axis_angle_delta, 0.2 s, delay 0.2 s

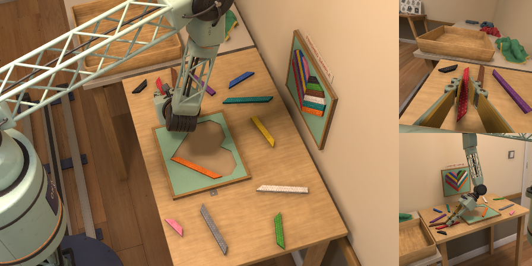R 563 394 834, 0 82 -57, 100 0 1, 19. Camera 363 -850 2343, 15 56 -82, 95 -30 -3

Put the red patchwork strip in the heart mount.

position: 0.0 -0.6 2.0; rotation: -0.27 0.05 -0.96 1.6; gripper: 0.0
